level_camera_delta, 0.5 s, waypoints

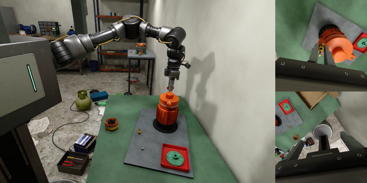R -119 18 217, 0 100 0, -39 0 -92, 110. L 205 360 770, 0 100 0, 0 0 -100, 17. Base. Camera 1372, 2 45 89, 100 -4 0

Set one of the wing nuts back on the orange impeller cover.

R500500500 L500508500500500500483
